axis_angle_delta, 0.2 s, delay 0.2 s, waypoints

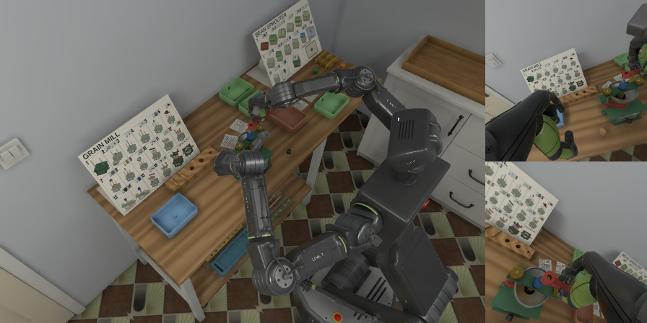R 559 72 276, -1 -1 -100, 99 -11 -1, 11, tips 14 31 125, 24 56 126, 6 57 125, -10 43 56, -22 42 51. L 446 315 318, 4 -26 -96, -99 -17 1, 23, tips 16 -21 107, 17 -73 107, 7 -43 74, -10 -40 66, -21 -39 60. Base. Camera -39 780 1287, 41 -42 -81, -73 -68 -1

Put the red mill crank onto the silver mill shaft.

right position: -0.1 0.1 -0.8; gripper: 0.0; thumb: 0.3 2.1 -0.7; index: -0.2 -1.1 -0.4; middle: -0.1 -0.9 -0.5; ring: 0.0 -0.1 0.0; little: 0.0 0.0 0.0
left position: -0.1 0.0 0.1; gripper: 2.3; thumb: 0.0 0.1 0.0; index: 0.0 0.0 0.0; middle: 0.0 -0.1 -0.1; ring: 0.0 0.0 0.0; little: 0.0 0.0 0.0
base: 0.0 0.0 0.0
